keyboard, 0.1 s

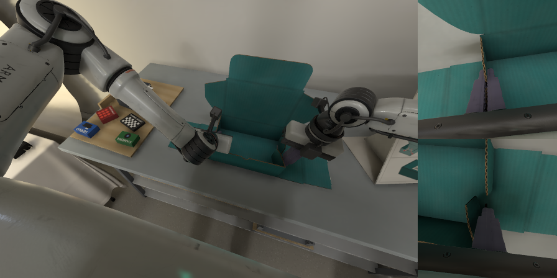R 237 457 255, -14 99 8, 93 16 -34, 0. L 33 466 390, 22 66 72, 96 0 -29, 3. Base. Head 17 52. Camera 487, 0 79 62, 100 0 0

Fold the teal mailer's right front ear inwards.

R> a13 f1 k2 l1 L> x3
